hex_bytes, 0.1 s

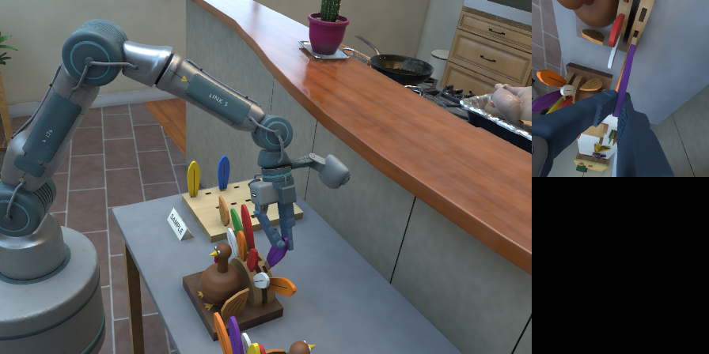R 100 676 843, 20 91 -36, 87 0 49, 7. Base. Camera 912, 4 52 86, 100 -9 0

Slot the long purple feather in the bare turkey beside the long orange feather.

82A81382A8128257F9FFF800800800
